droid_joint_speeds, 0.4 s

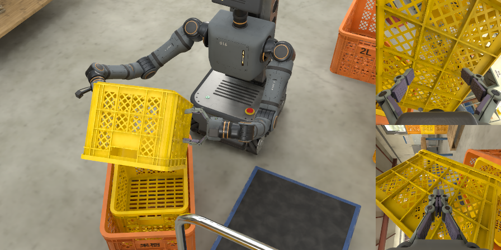R joints 45 36 77 93 -66 -135, 697 -288 560, 69 72 -12, -12 -5 -99, 0. L joints 46 5 85 83 -77 14, 639 32 579, 30 -95 -1, -44 -15 89, 106. Torso joints 59. Camera 1567 605 1737, -59 -35 -73, -47 88 -4

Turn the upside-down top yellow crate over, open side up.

[-0.15, 0.02, 0.11, 0.04, 0.14, -0.04, 1.00, 0.07, 0.02, -0.19, 0.13, -0.10, -0.84, 0.00, 0.000]
